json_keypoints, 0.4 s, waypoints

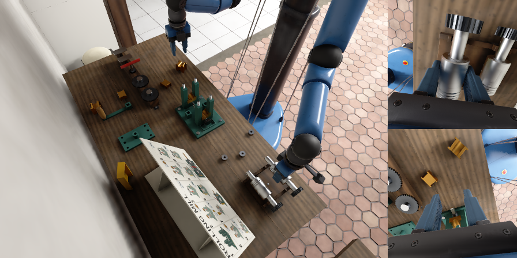R 440 -214 190, 2 0 -100, -94 35 -2, 41. L 511 439 63, 0 0 -100, 99 -15 0, 43. Base. Camera 948 460 880, -35 -40 -85, -74 67 -1
{"right": {"points": [437.5, -213.9, 309.5, 468.3, -224.7, 190.1, 411.3, -203.8, 189.0]}, "left": {"points": [511.3, 439.2, 183.5, 542.2, 434.5, 63.5, 480.2, 443.7, 63.5]}, "base": [0.0, 0.0, 0.000]}

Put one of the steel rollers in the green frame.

{"right": {"points": [435.5, -215.6, 310.1, 466.4, -226.3, 190.7, 409.5, -205.3, 189.5]}, "left": {"points": [513.7, 370.9, 239.0, 540.1, 367.3, 119.1, 487.9, 375.1, 119.0]}, "base": [-0.1, 0.1, 0.000]}
